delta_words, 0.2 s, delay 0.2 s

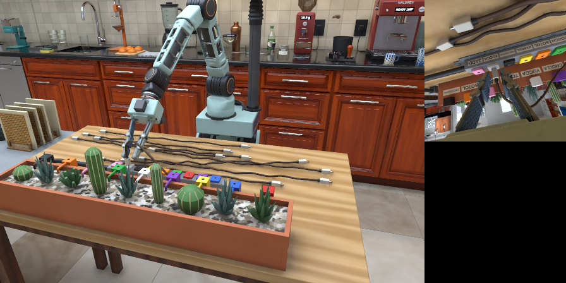R -260 434 866, -22 63 -74, 96 0 -29, 24. Base. Camera 508, -1 42 91, 100 2 0

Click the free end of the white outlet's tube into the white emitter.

R right 47 up 35 away 47 tipnear 2 cw 3 tipright 9 open 9 B500500500
